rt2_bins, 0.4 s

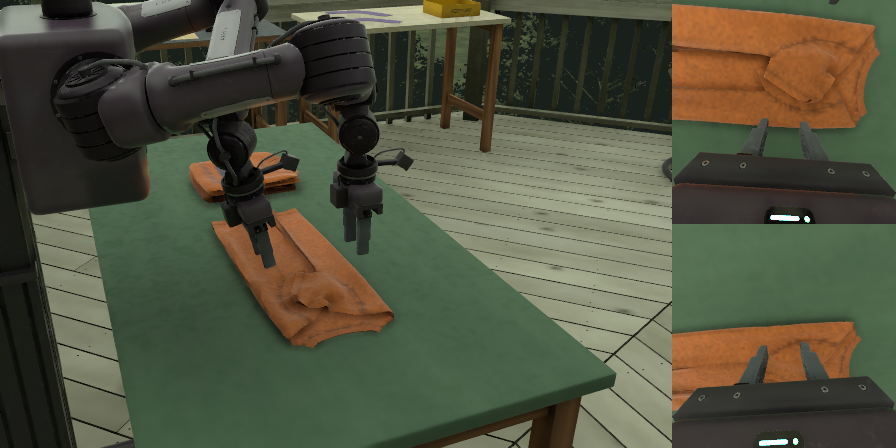R 476 -118 91, 0 0 -100, 2 -100 0, 44. L 308 -104 91, 21 0 -98, 2 -100 0, 43. Base. Camera 24 -1143 664, 34 84 -43, 93 -37 0

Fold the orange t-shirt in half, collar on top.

0 128 128 128 128 128 128 153 128 128 128 128 128 128 156 129 77 128
